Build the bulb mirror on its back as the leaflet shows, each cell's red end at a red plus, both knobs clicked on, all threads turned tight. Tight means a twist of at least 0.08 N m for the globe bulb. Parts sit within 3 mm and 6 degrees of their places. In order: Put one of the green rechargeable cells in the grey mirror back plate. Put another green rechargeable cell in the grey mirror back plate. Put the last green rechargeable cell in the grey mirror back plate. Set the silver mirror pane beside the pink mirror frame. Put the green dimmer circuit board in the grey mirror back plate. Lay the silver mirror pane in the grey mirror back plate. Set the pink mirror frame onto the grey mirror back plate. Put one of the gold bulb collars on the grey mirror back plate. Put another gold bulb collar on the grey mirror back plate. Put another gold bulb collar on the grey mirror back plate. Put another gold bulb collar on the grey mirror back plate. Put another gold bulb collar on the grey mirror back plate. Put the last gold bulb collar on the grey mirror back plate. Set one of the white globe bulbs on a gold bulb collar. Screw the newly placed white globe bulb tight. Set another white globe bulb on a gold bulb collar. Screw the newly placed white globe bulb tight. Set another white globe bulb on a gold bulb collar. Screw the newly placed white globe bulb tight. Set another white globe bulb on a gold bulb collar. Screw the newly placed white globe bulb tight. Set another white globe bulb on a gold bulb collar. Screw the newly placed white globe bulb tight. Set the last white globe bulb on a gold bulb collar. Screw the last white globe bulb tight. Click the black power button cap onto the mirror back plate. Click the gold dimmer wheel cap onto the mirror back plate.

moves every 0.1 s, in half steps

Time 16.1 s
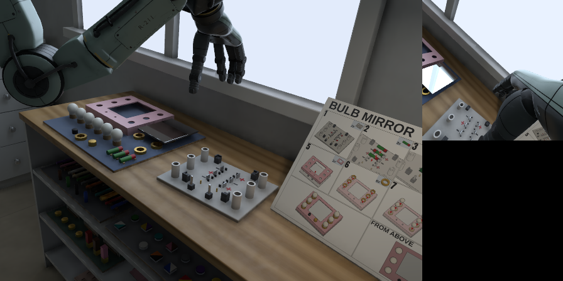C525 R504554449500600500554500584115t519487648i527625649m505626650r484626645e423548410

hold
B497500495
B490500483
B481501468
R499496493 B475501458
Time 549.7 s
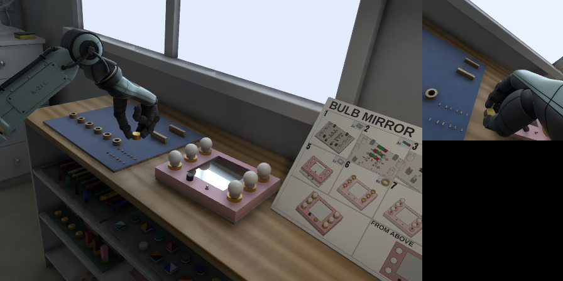C525 R460596459502600502581497558015t520540649i531573650m509575650r487551567e378578387

R573494448500490497500
R577496446498488499500
R584498444498488499500
R586502441498488499500
R586504438498488499500
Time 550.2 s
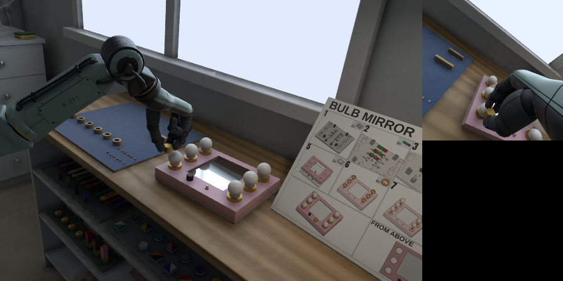C525 R483595443502600503574497568015t520540649i531573650m509575650r487551567e388578393

R585506440498488499500
R583510441498488499500
R581516445498488499500
R569522453498490499500
R550528463498492499500
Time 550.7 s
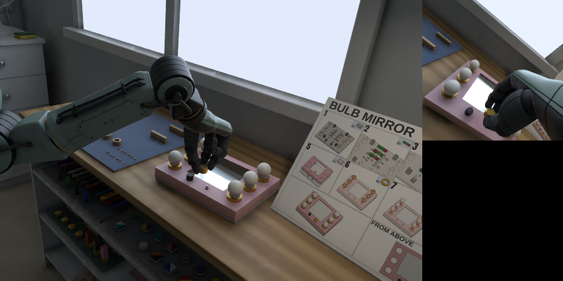C525 R504600428502600502565497576015t520540649i531573650m509575650r487551567e407576394

R526534480
R509532495
R500518500500500500500
hold
hold
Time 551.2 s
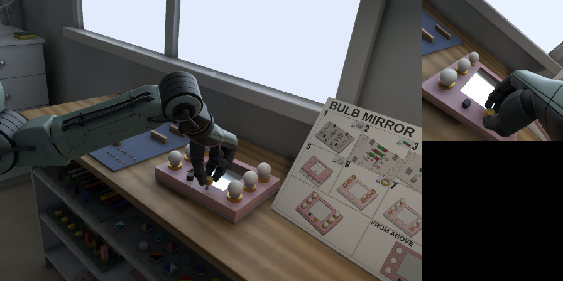C525 R506605427502600502564497577015t520540649i531573650m509575650r487551567e408575393

R497506500500500497500
R498512499
R498512499
R500510500
R500510500
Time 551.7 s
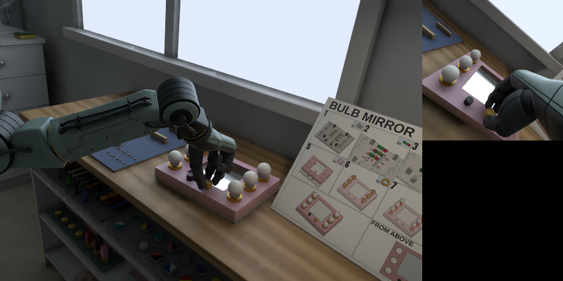C525 R506608427503600502564496577015t520540649i531573650m509575650r487551567e407575393

R500508500
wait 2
R500500500
hold
Rt502518495i499493498m499490496r500500501
R500504500t503525491i498489496m499487494
R500506500
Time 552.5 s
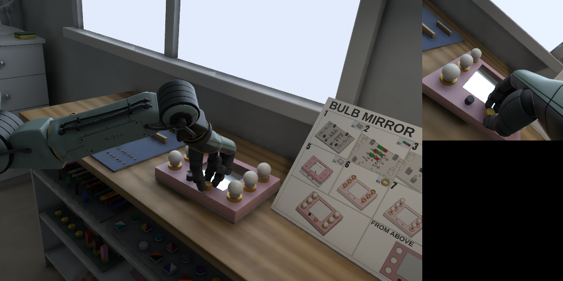C525 R506609426503600502564496577014t520541649i531573650m508574650r487551568e406576393

R500508500t503526490m499487494
R500510500t503525491
R500514500
R500516500
R500516500
